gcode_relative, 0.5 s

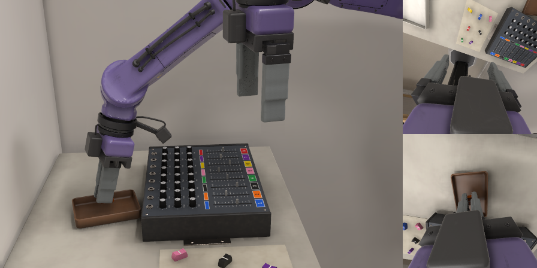R 686 -295 862, 25 4 -97, 18 -98 0, 10. L 475 -41 1112, 0 0 -100, 0 -100 0, 94. Camera 686 574 1328, -19 -90 -38, -98 22 -2

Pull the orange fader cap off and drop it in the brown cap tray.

T1 G91 G1 X0.4 Y0.6 Z-18.1 A0.0 B0.0 C0.0 S0.4
